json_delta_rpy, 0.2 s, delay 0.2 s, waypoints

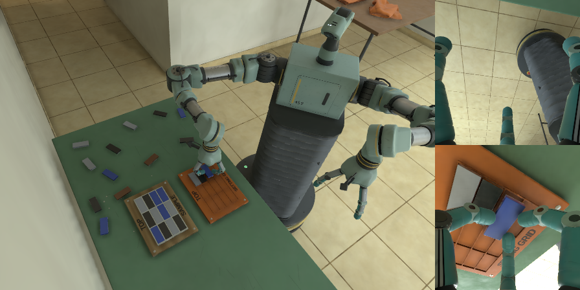R 433 -327 832, 0 0 -100, -77 64 0, 30, tips 0 -25 133, 18 12 132, -19 12 132. L 533 129 1077, 0 0 -100, 0 -100 0, 142, tips 0 82 147, 71 -41 147, -71 -41 147. Base. Camera 1123 -160 1830, -64 -13 -76, -29 95 8

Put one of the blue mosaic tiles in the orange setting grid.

{"right": {"position": {"x": -0.2, "y": 1.1, "z": -10.6}, "grip": 0.11, "thumb": {"thumb_x": 0.0, "thumb_y": 2.7, "thumb_z": -1.0}, "index": {"index_x": -0.9, "index_y": -2.2, "index_z": -1.1}, "middle": {"middle_x": 0.0, "middle_y": -3.2, "middle_z": -1.0}}, "left": {"position": {"x": 0.2, "y": 0.8, "z": -0.2}}, "base": {"forward": -0.1, "left": -0.4, "turn_left": 0.1}}
